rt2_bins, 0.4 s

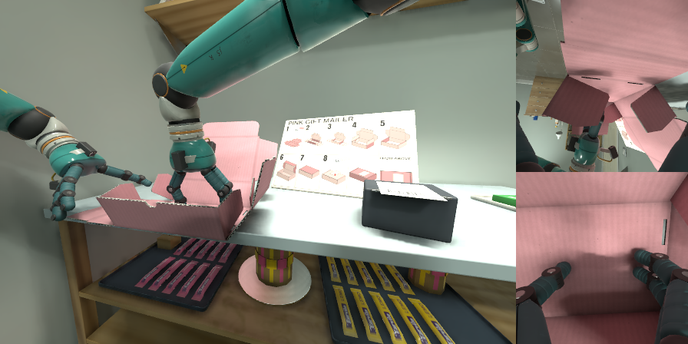R 496 221 821, 21 -3 -98, 2 -100 3, 77, tips 0 -47 146, 12 47 147, -12 47 147. L 463 399 842, 15 -73 -67, 98 20 0, 126, tips 0 102 126, 12 -102 129, -12 -101 130. Base. Head 14 8. Camera 181 21 948, 96 24 -14, 24 -97 0

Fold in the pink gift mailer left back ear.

0 128 128 128 128 128 128 74 128 128 128 128 128 128 128 128 128 132 109 110 120 125 126 0 128 128 128 128 128 128 128 128 128 128 128 128 128 128
